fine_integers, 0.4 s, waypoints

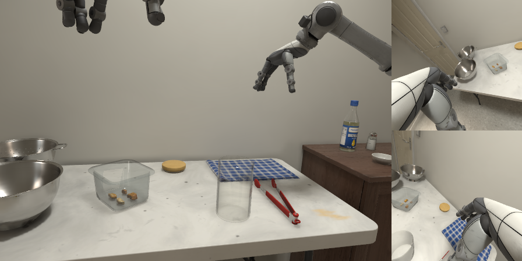R 534 -492 367, 6 24 -97, 94 -33 -2, 104, tips 9 -10 133, 25 112 135, 7 113 135, -11 113 131. L 528 106 470, 0 0 -100, -100 0 0, 104, tips 9 10 133, 25 -112 135, 6 -113 135, -11 -113 131. Camera 264 336 414, 54 -81 -22, -83 -56 3
53352,-49152,36729,-24228,-17151,-2781,10370,876,-1000,13306,2489,11229,13490,652,11271,13533,-1138,11311,13134,52772,10617,46969,-22224,22202,35,10370,876,996,13308,2488,-11246,13485,649,-11256,13531,-1133,-11323,13129

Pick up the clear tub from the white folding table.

65193,-44311,24822,-25016,-15161,-3177,10370,877,-993,13309,2491,11221,13493,655,11266,13535,-1140,11305,13136,52839,10643,46923,-22231,22211,21,10370,876,995,13308,2488,-11246,13485,649,-11256,13531,-1133,-11323,13129
